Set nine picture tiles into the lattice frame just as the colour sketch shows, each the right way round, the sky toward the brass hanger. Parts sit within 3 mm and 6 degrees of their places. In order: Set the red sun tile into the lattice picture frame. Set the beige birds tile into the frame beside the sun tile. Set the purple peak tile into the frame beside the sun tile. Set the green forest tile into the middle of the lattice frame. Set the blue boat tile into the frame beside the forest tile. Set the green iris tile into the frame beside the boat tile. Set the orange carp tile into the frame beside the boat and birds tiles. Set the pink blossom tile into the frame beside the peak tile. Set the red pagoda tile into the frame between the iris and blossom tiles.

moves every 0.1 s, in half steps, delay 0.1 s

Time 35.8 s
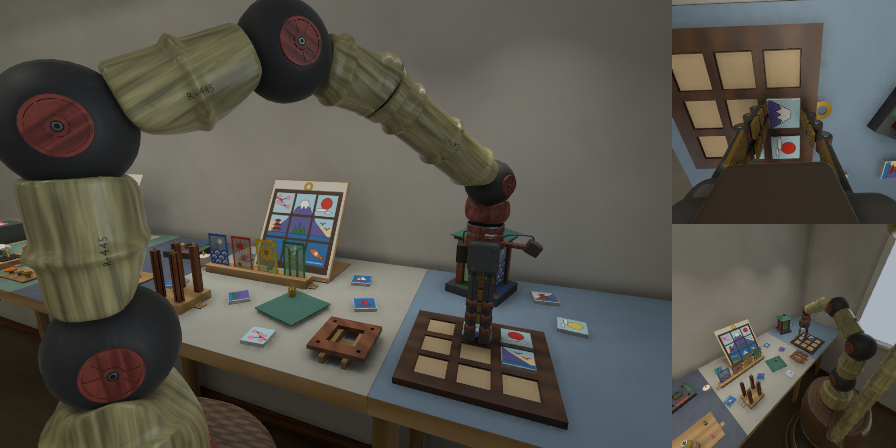C514 R567591404500600500539500592051e484476357

R496504498500498500510
R496502498500498500505
hold
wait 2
R496500498
hold
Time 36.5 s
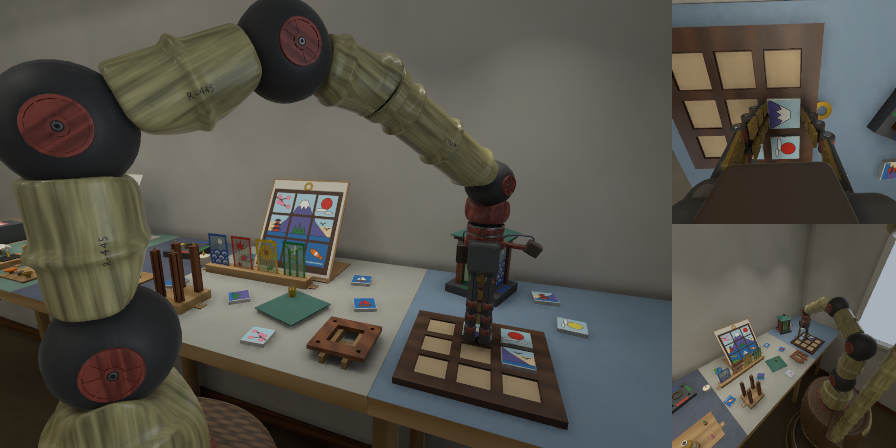C514 R566591404500600500538500592055e484476357

hold
R496488498
R494474499502502499510
R482452505506506491500
R462436512512510482500
R434430524519512475500
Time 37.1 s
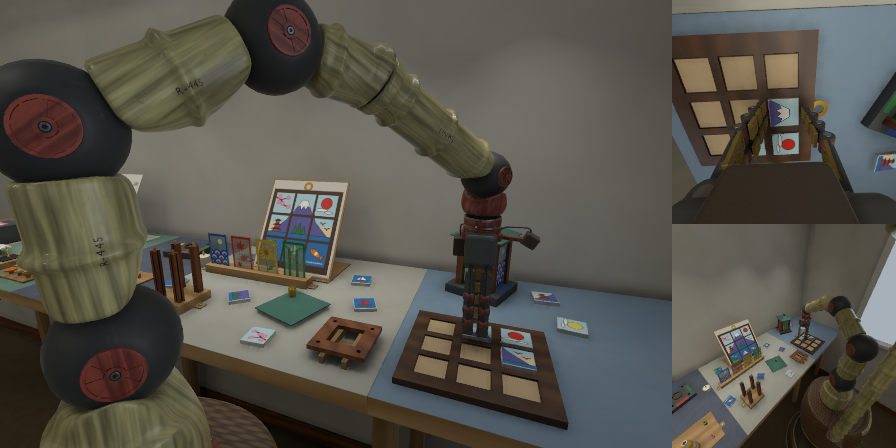C514 R565586404503600502541497591056e481474356

R412436531522514472500
R400448538526516475500e379464440
R395458538529518478500
R395464538532516483500
R392468541534516486500
